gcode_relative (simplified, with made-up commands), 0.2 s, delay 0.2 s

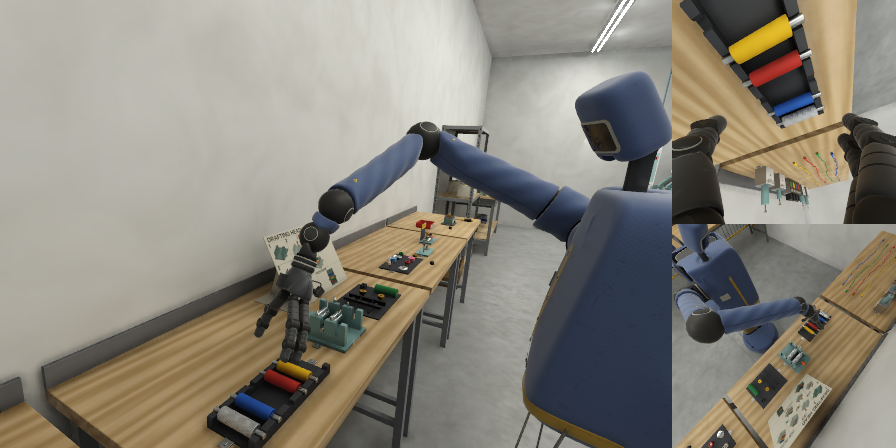R 659 401 1007, 0 49 -87, -94 31 17, 152, tips 0 -88 177, 15 87 178, -15 87 178. Base. Camera 124 909 1455, 58 -79 -21, -80 -60 5

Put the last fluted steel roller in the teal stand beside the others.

G91 G1 X-9.3 Y43.5 Z-15.0 A3.1 B-2.4 C6.4 S152.2
